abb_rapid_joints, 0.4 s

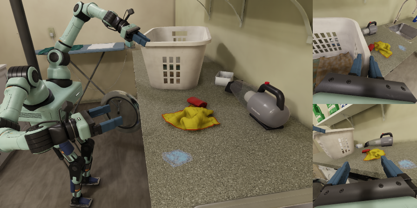R joints 80 93 122 71 136 -62 -69, 485 -470 1020, 79 61 0, 61 -79 -1, 92. L joints -2 26 36 92 98 -26 49, 564 -37 1177, 80 -36 -47, -46 -88 -10, 23. Torso joints 337. Camera 684 -1042 1365, -7 88 -47, 100 6 -4
T_ROB_R: MoveAbsJ [80.4,93.0,121.6,70.8,136.0,-62.0,-68.9], vmax, fine, tool0;
T_ROB_R: g_MoveTo 91.9;
T_ROB_L: MoveAbsJ [-2.0,26.3,36.0,91.5,98.2,-26.4,48.5], vmax, fine, tool0;
T_ROB_L: g_MoveTo 22.5;
Set_torso [337.0];

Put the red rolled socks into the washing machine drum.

T_ROB_R: MoveAbsJ [82.2,92.2,118.8,77.9,132.7,-54.5,-62.8], vmax, fine, tool0;
T_ROB_L: MoveAbsJ [0.1,24.2,35.0,93.2,97.6,-25.0,49.7], vmax, fine, tool0;
T_ROB_L: g_MoveTo 0.1;
